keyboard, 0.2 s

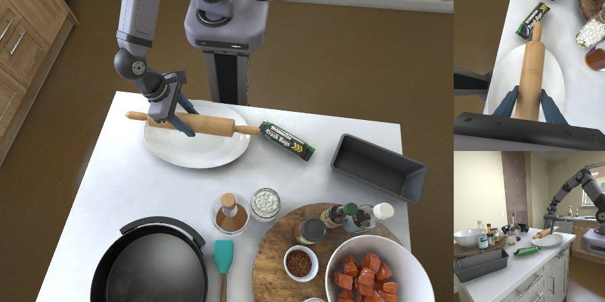R -140 721 391, 36 93 -7, -17 -1 -99, 55. Camera 807, -4 92 38, 100 5 0

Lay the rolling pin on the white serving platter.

> d1 f17 w1 x10
